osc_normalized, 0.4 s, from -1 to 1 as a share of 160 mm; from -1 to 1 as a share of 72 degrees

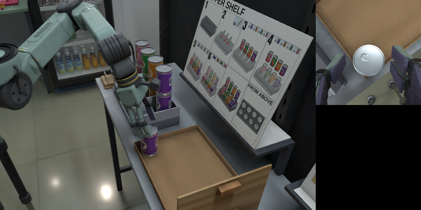R 589 -166 118, 27 -20 -94, -61 -79 0, 70. Base. Camera 385 -776 655, 29 75 -59, 93 -37 -1

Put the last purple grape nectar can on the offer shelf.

[0.001, -0.002, -0.179, -0.004, -0.002, -0.020, -0.16, 0.000, 0.000, 0.000]
